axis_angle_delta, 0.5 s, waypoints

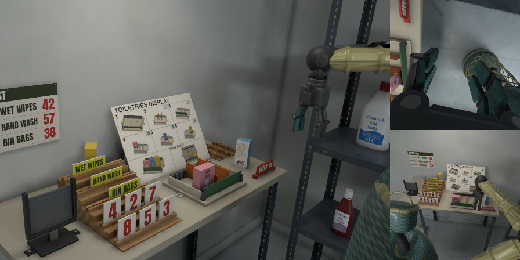R 646 -74 279, -2 -1 -100, -90 -44 2, 67. Base. Camera -384 630 659, 90 -27 -33, -26 -96 7

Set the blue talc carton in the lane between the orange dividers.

position: 12.7 3.4 -3.9; rotation: 0.01 -0.01 1.00 48.5
base: 0.0 0.0 0.0
